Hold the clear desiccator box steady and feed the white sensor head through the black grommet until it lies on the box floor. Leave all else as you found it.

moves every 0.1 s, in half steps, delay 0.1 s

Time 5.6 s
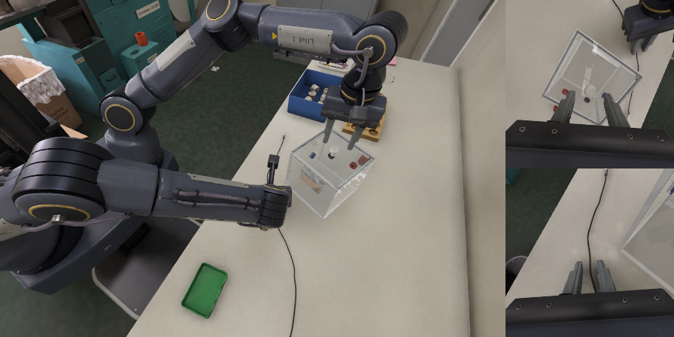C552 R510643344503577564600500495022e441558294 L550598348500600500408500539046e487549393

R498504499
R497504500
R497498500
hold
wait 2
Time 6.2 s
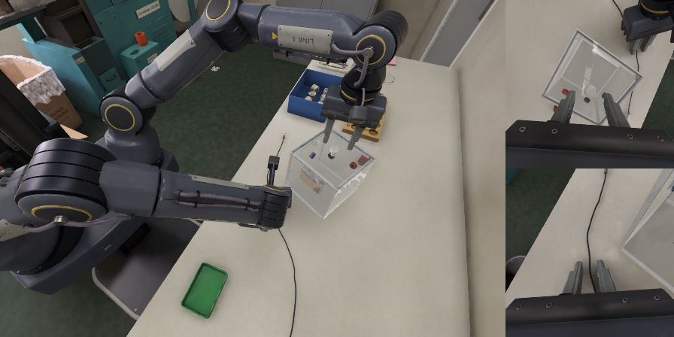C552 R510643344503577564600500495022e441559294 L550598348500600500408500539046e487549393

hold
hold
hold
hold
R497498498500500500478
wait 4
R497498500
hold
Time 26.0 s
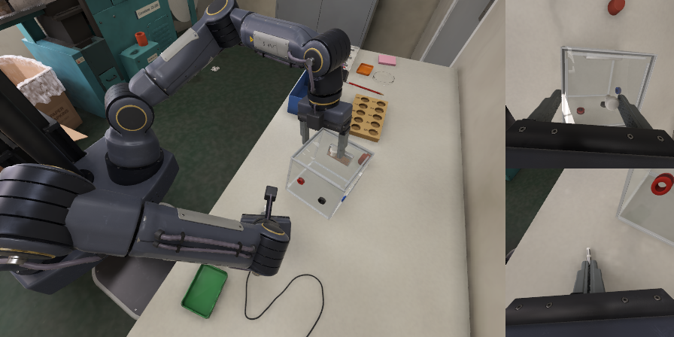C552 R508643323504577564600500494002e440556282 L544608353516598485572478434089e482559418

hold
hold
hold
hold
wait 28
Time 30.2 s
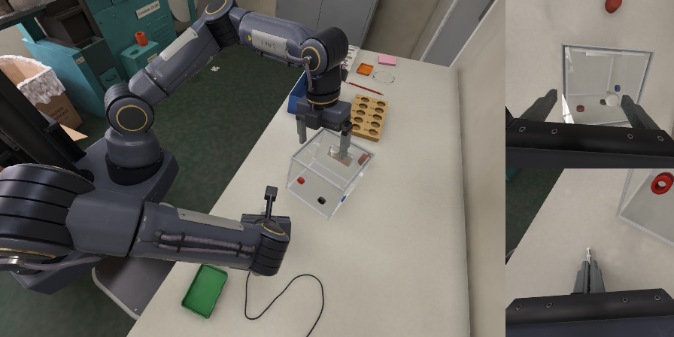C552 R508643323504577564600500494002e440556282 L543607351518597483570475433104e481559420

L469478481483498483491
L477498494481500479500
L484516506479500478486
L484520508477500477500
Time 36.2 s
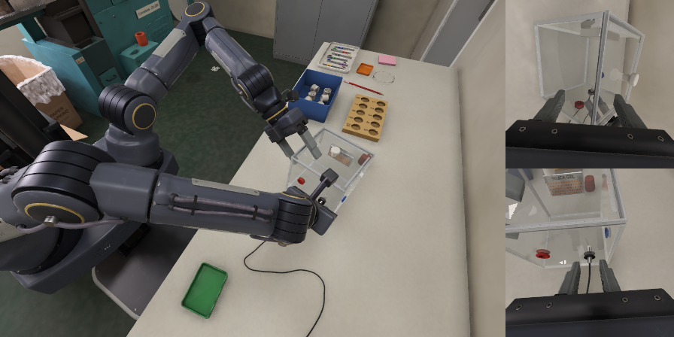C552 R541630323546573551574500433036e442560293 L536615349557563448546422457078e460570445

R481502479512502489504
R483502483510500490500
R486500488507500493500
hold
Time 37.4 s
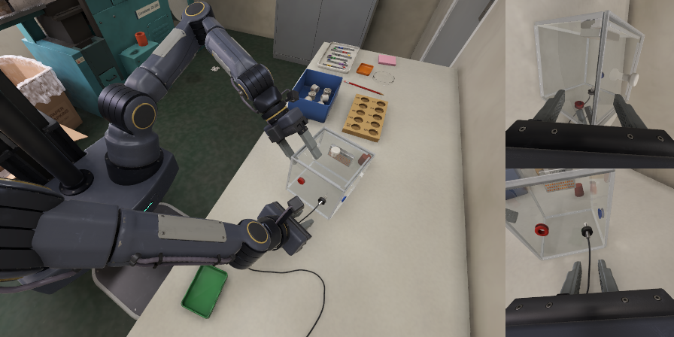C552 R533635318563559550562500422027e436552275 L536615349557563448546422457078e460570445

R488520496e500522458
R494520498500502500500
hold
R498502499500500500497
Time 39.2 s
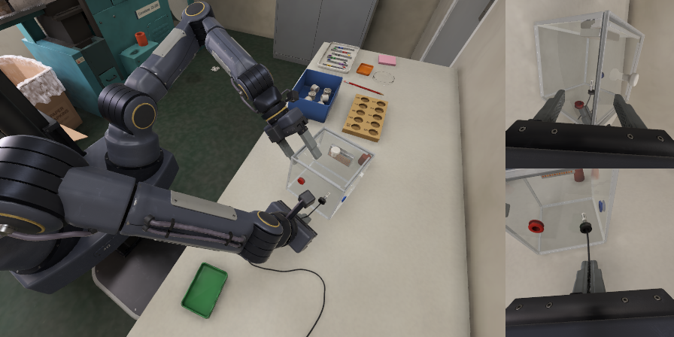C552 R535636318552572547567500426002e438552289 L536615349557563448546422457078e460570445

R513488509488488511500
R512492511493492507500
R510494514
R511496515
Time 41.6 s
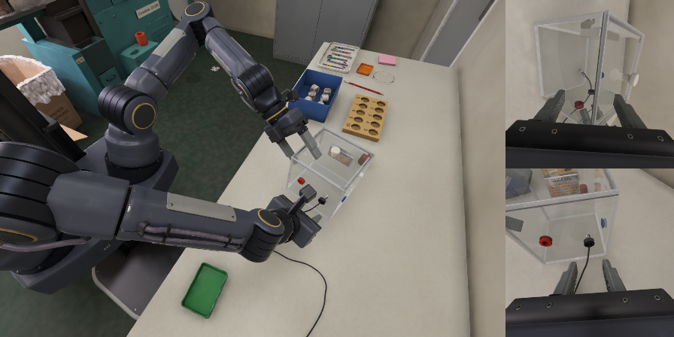C552 R536630320556564552568500427040e437551285 L536615349557563448546422457078e460570445

hold
R494504501503508495497
R489510502506518492494
R486514502506526492500
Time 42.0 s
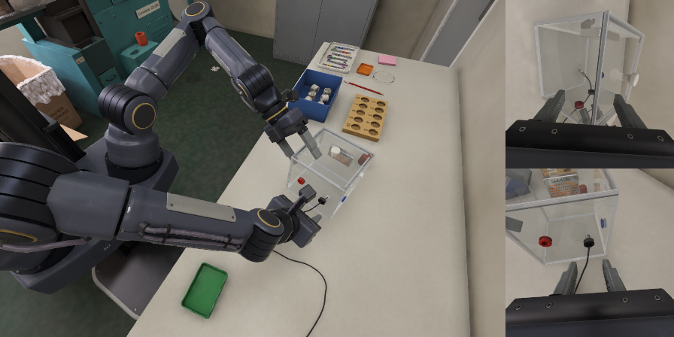C552 R536631320558563551566500425040e437551284 L536615349557563448546422457078e460570445

R485516504506528492495
R482522505505522493500
R484514501503516495500e502584375
R490504500502514494500e500588402
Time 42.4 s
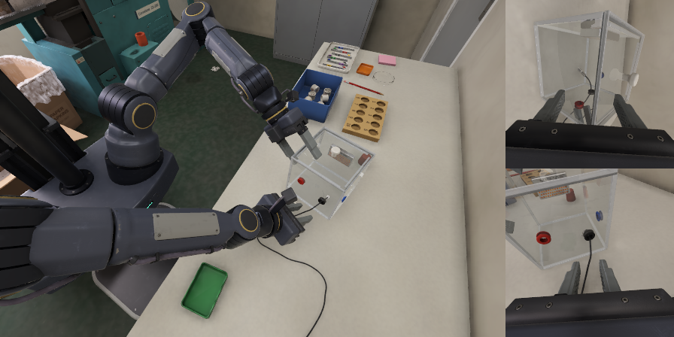C552 R533636321570558541551500414031e436556267 L536615349557563448546422457078e460570445

R490500503503516492497e500588427
R489502502506520492500
R490506500506520492500
R492508501505516493500
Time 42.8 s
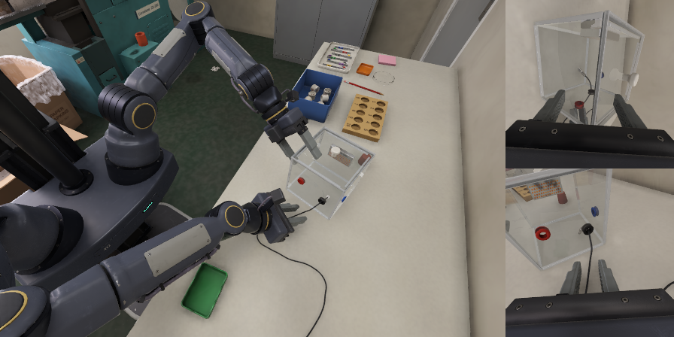C552 R531637321578554533539499408028e436574250 L536615349557563448546422457078e460570445

R492512501503512495497
R496518499
R497518500
hold
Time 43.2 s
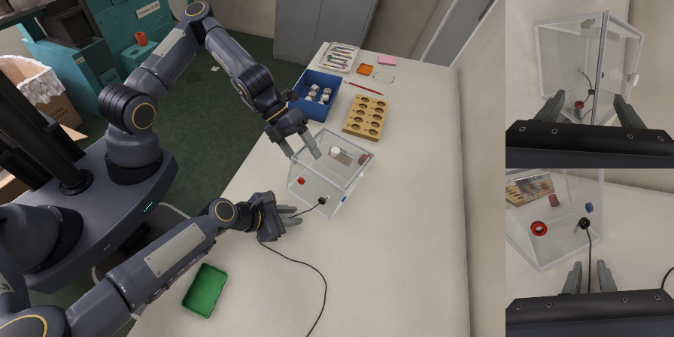C552 R530640321582550527531500405025e436584247 L536615349557563448546422457078e460570445

hold
R497500500500500500476
hold
hold
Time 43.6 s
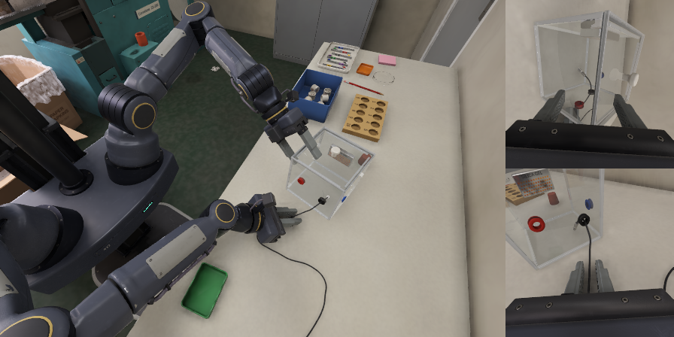C552 R530641321582550527531500405011e437585247 L536615349557563448546422457078e460570445

R498498499
hold
Re503484510
Re503456520
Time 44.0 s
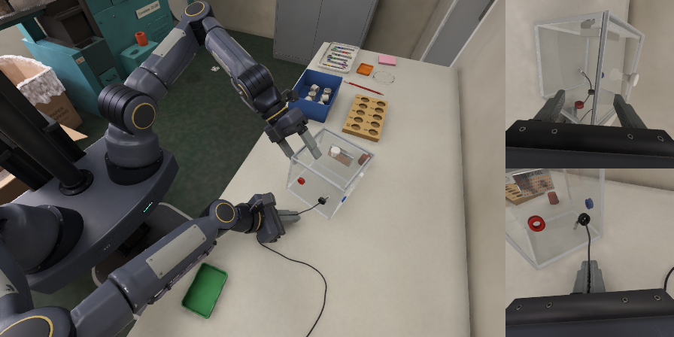C552 R530641321582550527531500405002e437585247 L536615349557563448546422457078e460570445

Re505446528
Re504446532
Re503448534
R502494497497492505500e500440539
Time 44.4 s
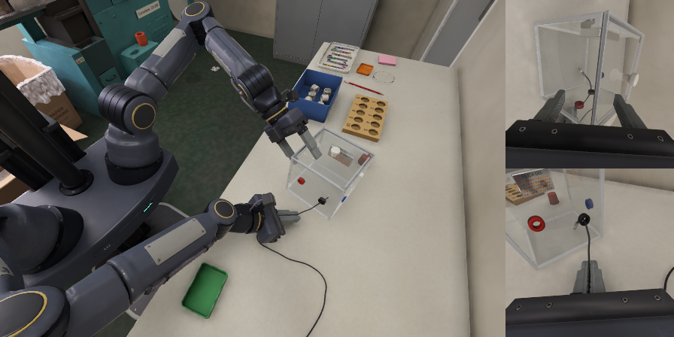C552 R530641321582550527531500405002e437575252 L536615349557563448546422457078e460570445

R506490492494480515500
R508486489491474520500
R510482490491474520500
R513478492490474518500
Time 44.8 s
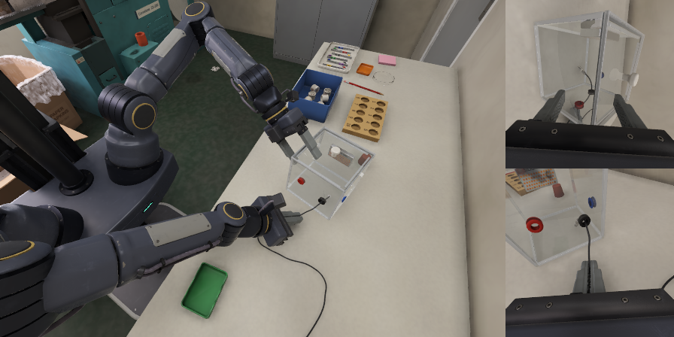C552 R531640320573559534543500410002e436559263 L536615349557563448546422457078e460570445

R513476495490474518500
R511482495487474518500
R512486496486474517500
R512488496486472517500
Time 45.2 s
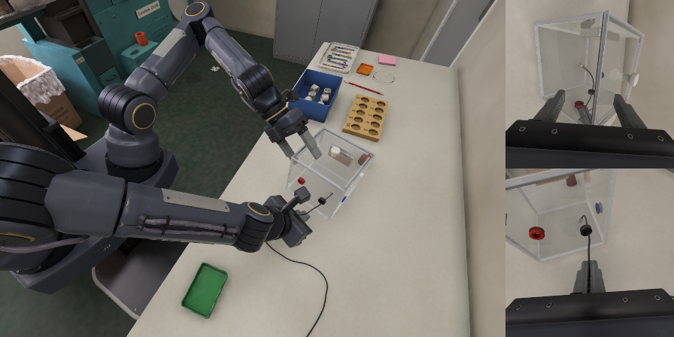C552 R534635319557570543560500420002e436550285 L536615349557563448546422457078e460570445

R510490500484474516500
R508494503488482511500
R507498507
R508498510
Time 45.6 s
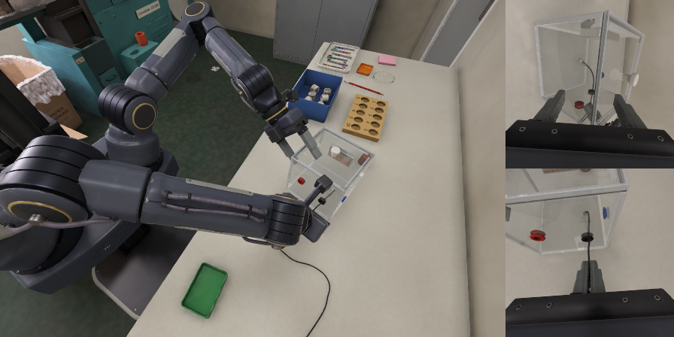C552 R537633319541581543573500432002e440557293 L536615349557563448546422457078e460570445

R508496510
R508498510
R508498510
R508496510500500500500
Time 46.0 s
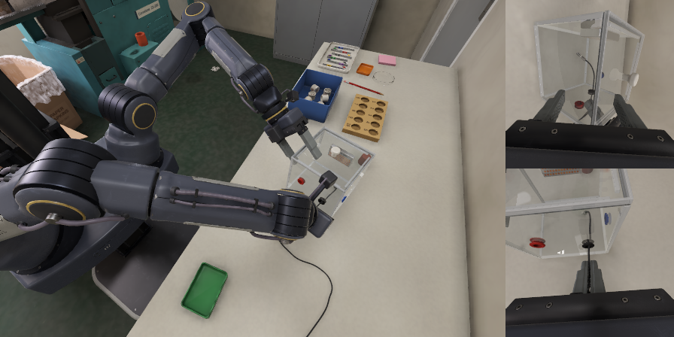C552 R539633322540581543573500432002e442560294 L536615349557563448546422457078e460570445

R508498510
R508498510
R508496510500500500524
R505498506
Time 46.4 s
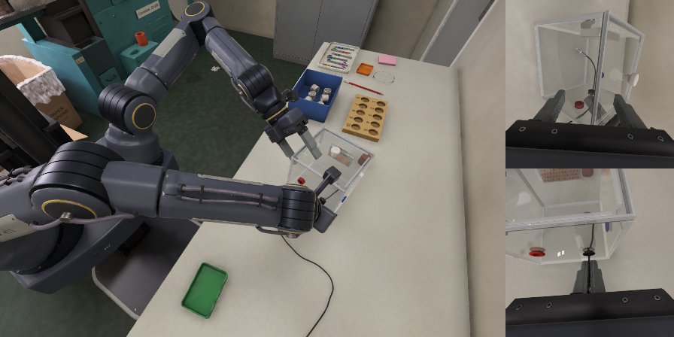C552 R542633324540581543573500432002e443563296 L536615349557563448546422457078e460570445

hold
R498498499
hold
hold
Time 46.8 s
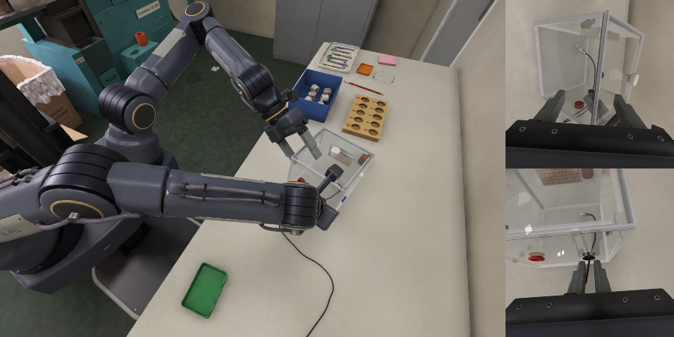C552 R543633325540581543573500432020e444565296 L536615349557563448546422457078e460570445

R497498500501500498505
R491496496506506495500
R481494492511516488505
R475492490513520485500
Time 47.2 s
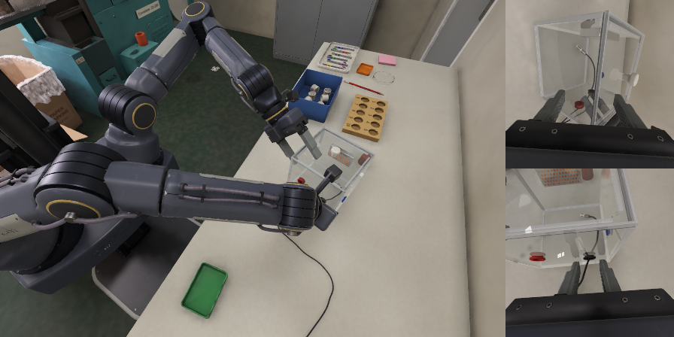C552 R542633325542579544572500431031e443562296 L536615349557563448546422457078e460570445

R472490490513522485504
R474492489514524483500
R475492490514522483500
R482494490507514490500
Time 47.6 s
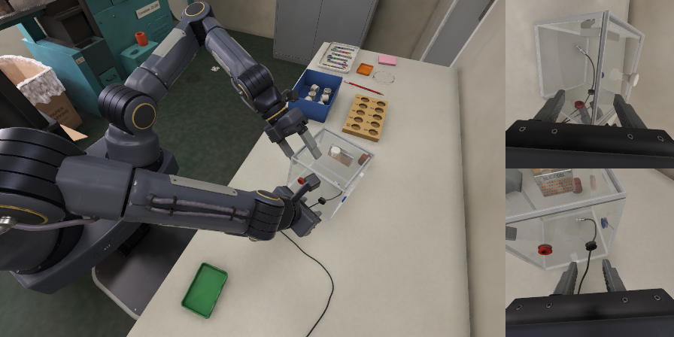C552 R537631323556570543561500421040e436550288 L536615349557563448546422457078e460570445

R491496496502506497500
hold
R498500499
hold
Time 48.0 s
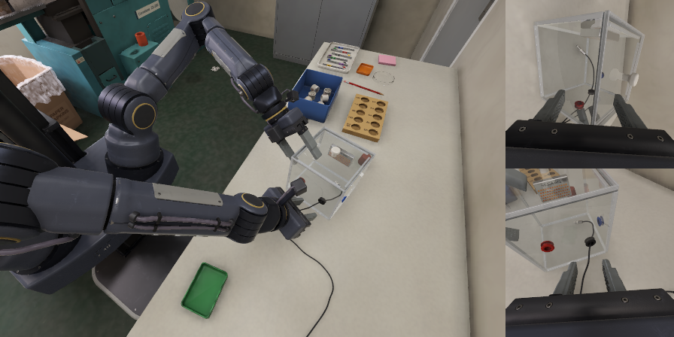C552 R535630322565564541554500416040e434548282 L536615349557563448546422457078e460570445

hold
hold
hold
hold
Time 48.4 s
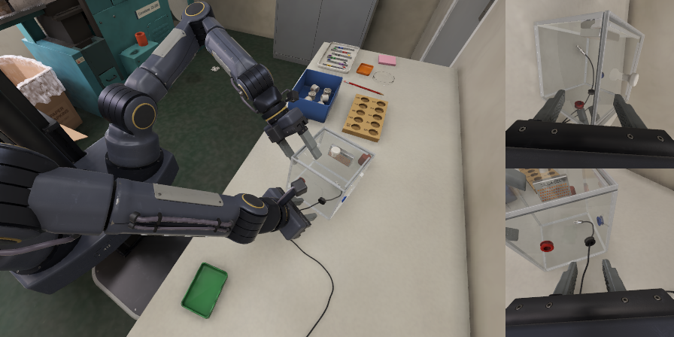C552 R535631322564564541554500416040e434548282 L536615349557563448546422457078e460570445

hold
hold
hold
hold
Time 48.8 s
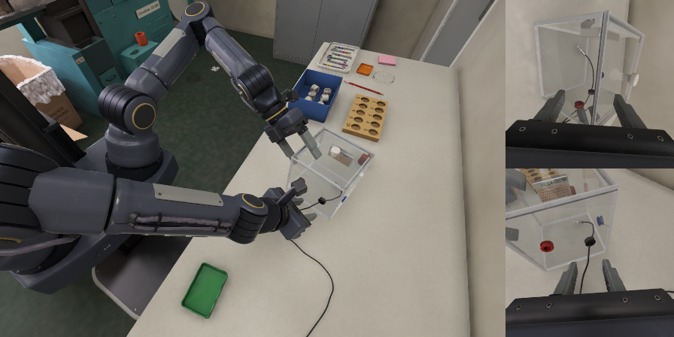C552 R535631322564564541554500416040e434548282 L536615349557563448546422457078e460570445

hold
hold
hold
hold
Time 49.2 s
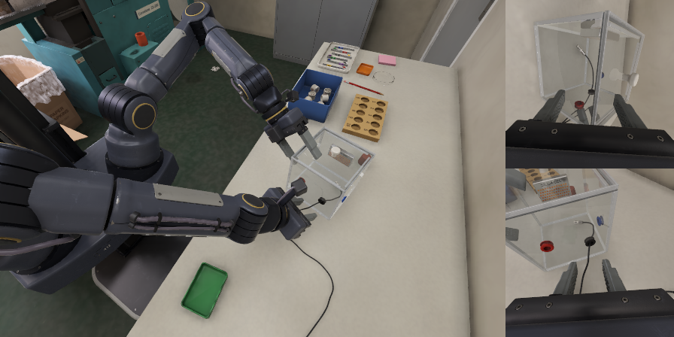C552 R535631322564564541554500416040e434548282 L536615349557563448546422457078e460570445

hold
hold
hold
hold
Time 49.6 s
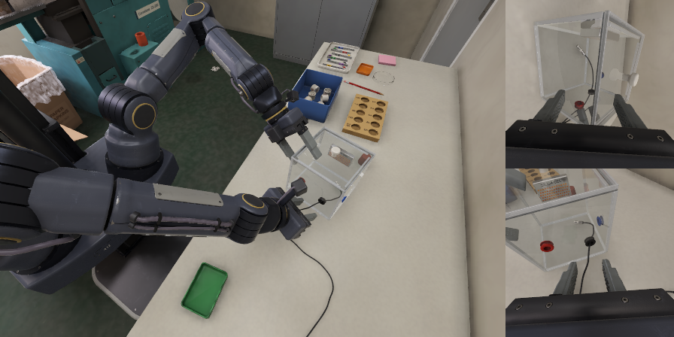C552 R535631322564564541554500416040e434548282 L536615349557563448546422457078e460570445

hold
hold
hold
hold
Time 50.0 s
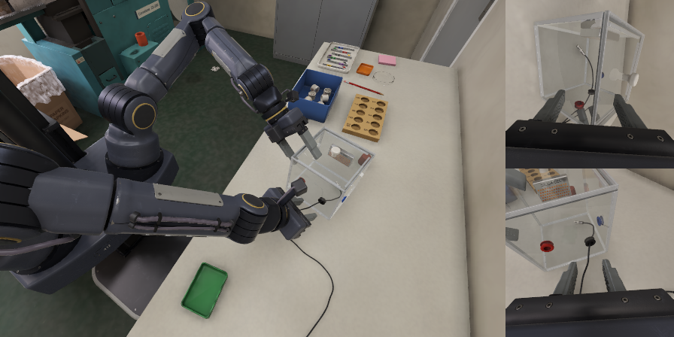C552 R535631322564564541554500416040e434548282 L536615349557563448546422457078e460570445

hold
hold
hold
hold
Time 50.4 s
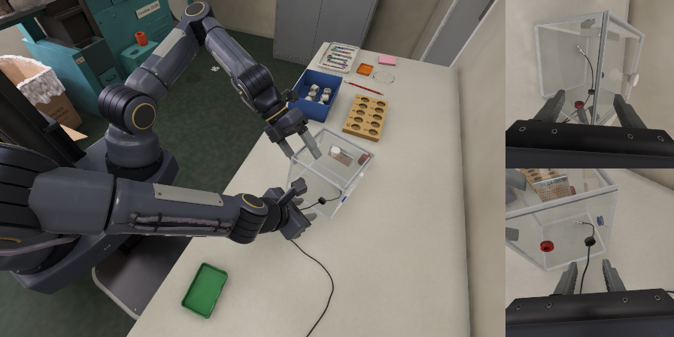C552 R535631322564564541554500416040e434548282 L536615349557563448546422457078e460570445

hold
hold
hold
R493504503502510497495
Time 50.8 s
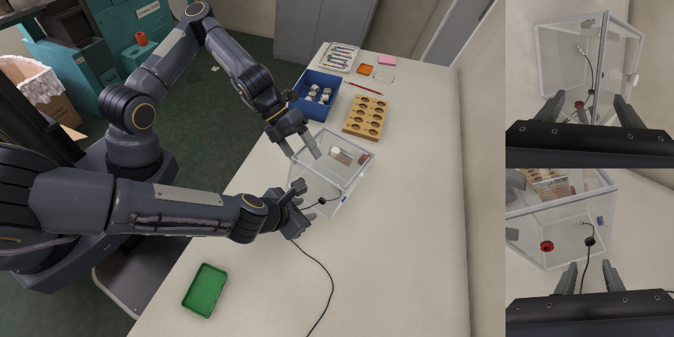C552 R535631322564564541554500416040e434548282 L536615349557563448546422457078e460570445

R488510504503520492490
R486512502503524492500
R486512502503526492492
R487512505502522494500
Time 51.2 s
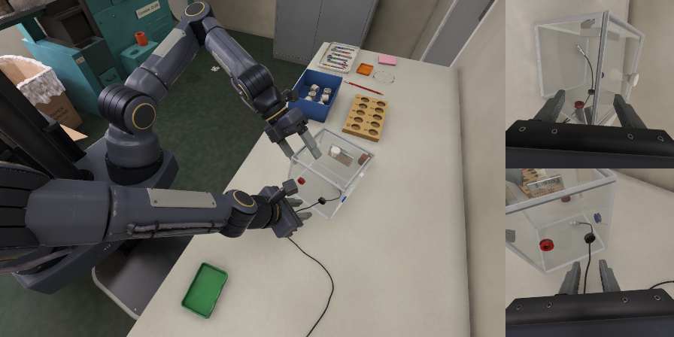C552 R533632322572561534543500410030e434549276 L536615349557563448546422457078e460570445

R489510502503516495500
R494514501502510497500
R498518499
R497512500
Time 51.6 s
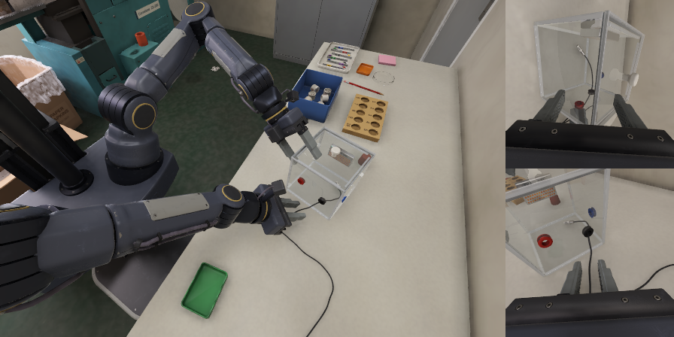C552 R531636323578558525531500405026e436556268 L536615349557563448546422457078e460570445

hold
hold
R497498500500500500474
hold
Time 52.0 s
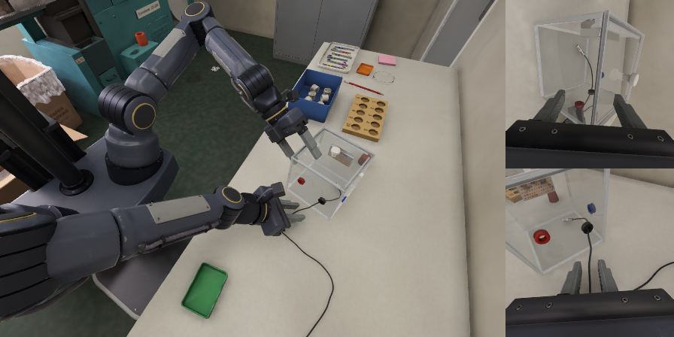C552 R531637323578558525531500405026e437557267 L536615349557563448546422457078e460570445

hold
hold
hold
hold
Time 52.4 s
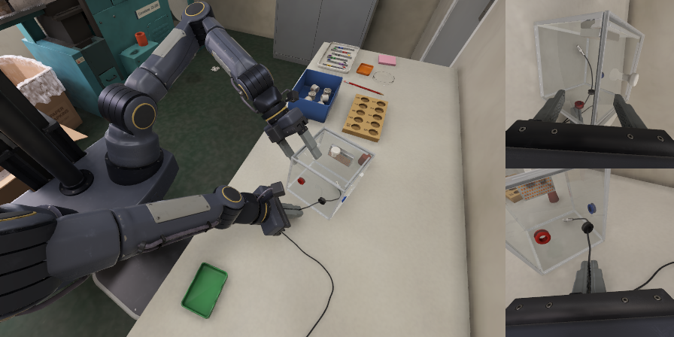C552 R531637323578558525531500405002e437557268 L536615349557563448546422457078e460570445

R500500497500498500500
R503500495498488506500
R506498492495480514500
R511488491494474515500
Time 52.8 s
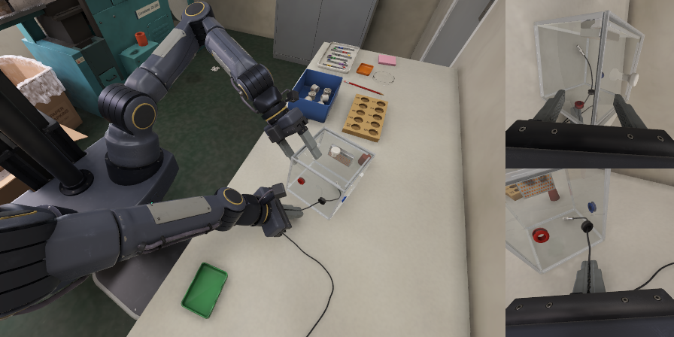C552 R531638323575560528534500406002e437556269 L536615349557563448546422457078e460570445

R516480492492472514500e493466615
R513482492490470515500e503496583
R511490491489470516500e511518554
R512492494490472515500e519530533
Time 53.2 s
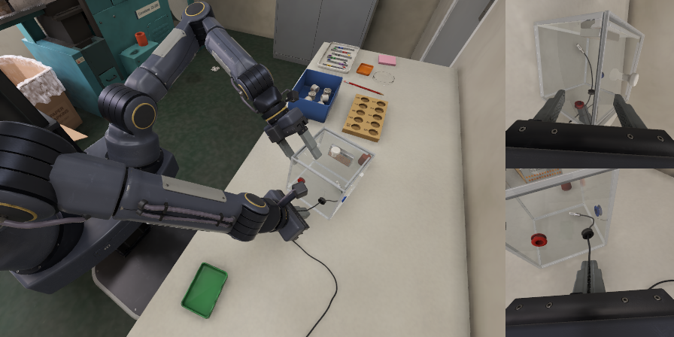C552 R535635321561569538553500415002e436549291 L536615349557563448546422457078e460570445

R512494496487470515500
R510494500489474512500
R509494501491482509500 L498508499
R507496505497490505500
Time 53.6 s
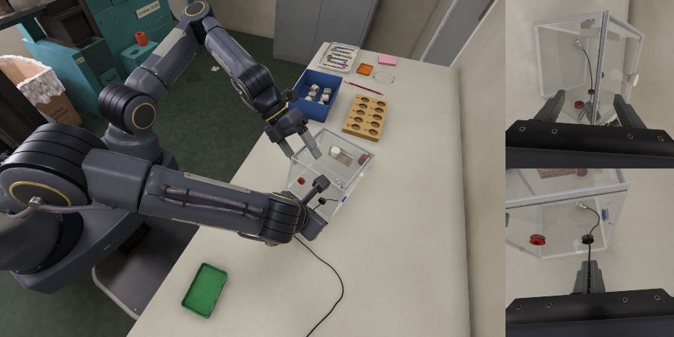C552 R538634320544579543570500429002e440556296 L536615349557563448546422457078e460570445

R507498507499496502500
R507498507
R506498509
R508496510
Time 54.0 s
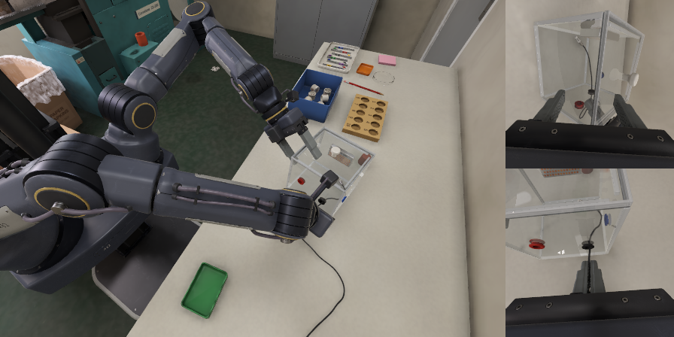C552 R540633322540581543574500432002e442561297 L536615349557563448546422457078e460570445

R508496510
R506498509
R506498509500500500524
R505496506
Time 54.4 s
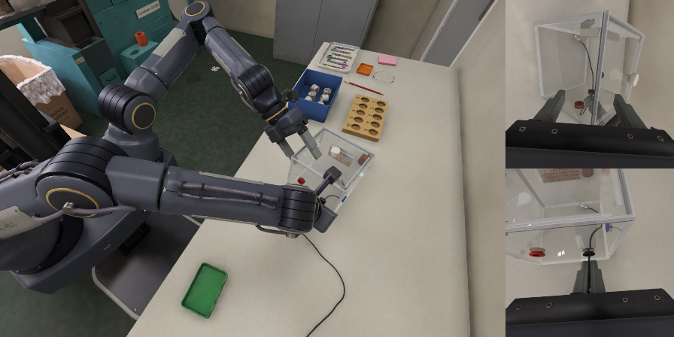C552 R542633324540581543574500432002e443563298 L536615349557563448546422457078e460570445

hold
hold
hold
hold
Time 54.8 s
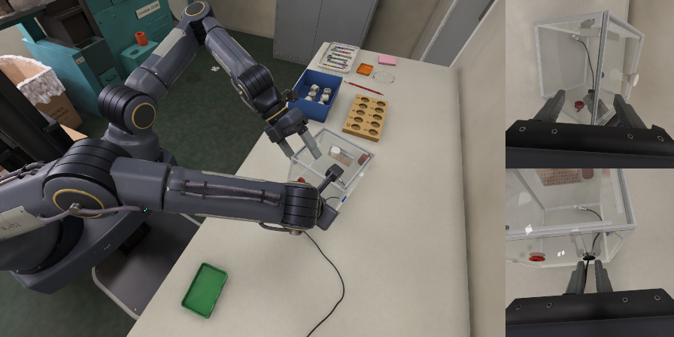C552 R543633325540581543574500432023e443565299 L536615349557563448546422457078e460570445

R497498500500500500505
R492496497503506495500
R482494495511518488505
R474492492514524483500
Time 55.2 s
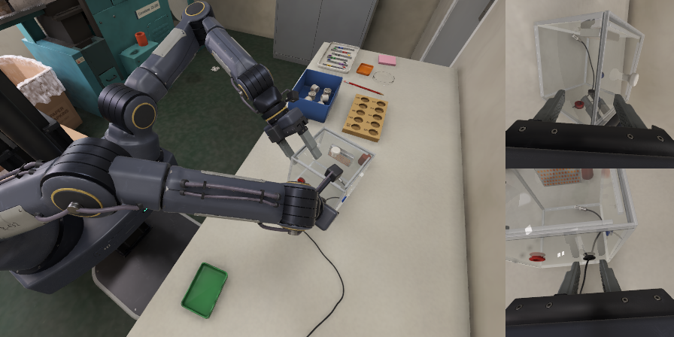C552 R542633325541580543572500431031e443563299 L536615349557563448546422457078e460570445

R472492490513526482504
R472492490513528485500
R470492491513526485500
R479494492508518489500
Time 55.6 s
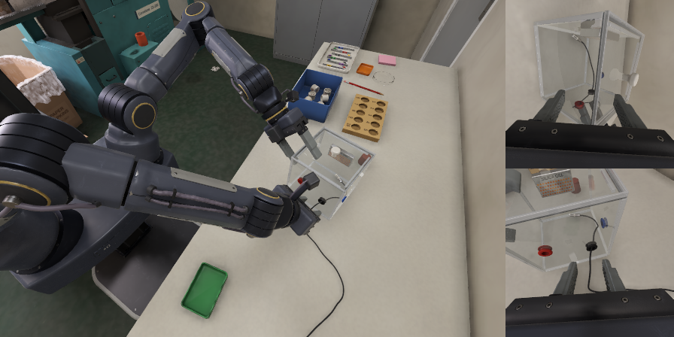C552 R537631323560569541557500418040e436549293 L536615349557563448546422457078e460570445

R491496496503508495500
hold
hold
R497496498500498500506 L498506499503500502510
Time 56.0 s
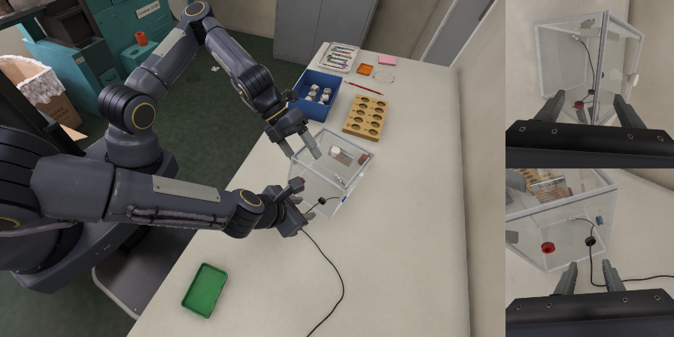C552 R534630322567564538550500413040e434546286 L536615349557563448546422457078e460570445

R493478495499494502500 L495498504503500502503
R487456491497490505516 L490486508502500501508
R480432486495486507500 L483474510
R475420480494484505521 L478466514
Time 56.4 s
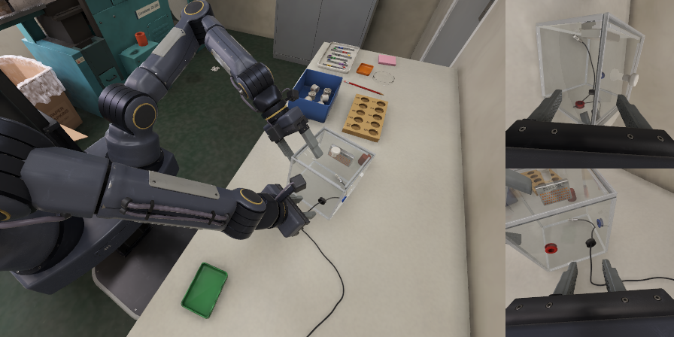C552 R533626321564566540553500416043e431543288 L535615350557564448547423457088e459569446

R474420477495486504500 L472456522500500500503e462490515
R477432481498488503506 L466444527500500500507e455492519
R482444485498490503500 L464440531e452494520
R486454485498494503500 L464440531
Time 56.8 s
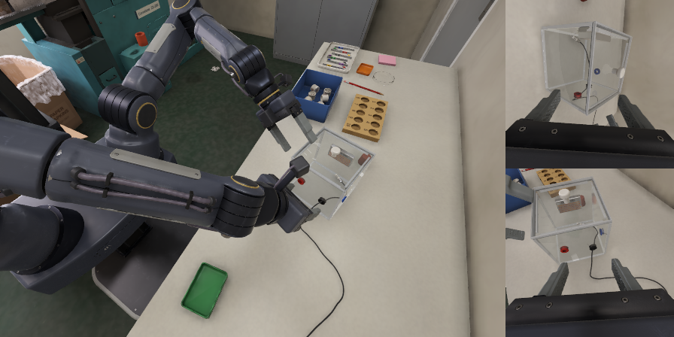C552 R528610317557569545562499422070e424535290 L529605355557564448547423457093e451566449

R490474493499496502500 L467450526
L475460519
L485476511
L493490503500500500503
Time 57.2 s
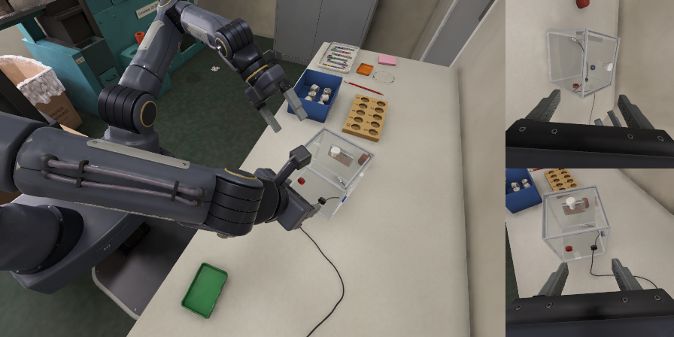C552 R526603315554570546565500424070e422532289 L523594361557564448547423457093e442565452

hold
hold
hold
hold
